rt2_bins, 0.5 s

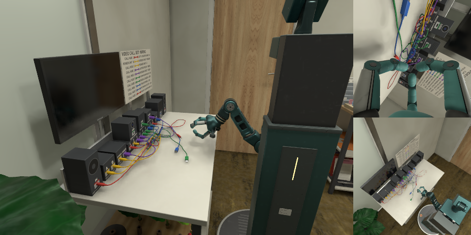R 104 439 95, 7 94 -34, 16 32 93, 21, tips 0 -19 136, 16 9 136, -16 9 136. Base. Camera -895 286 535, 91 22 -35, 23 -97 -1

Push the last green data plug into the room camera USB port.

0 97 128 117 104 224 89 219 128 128 128 128 128 128 128 128 128 128 128 128
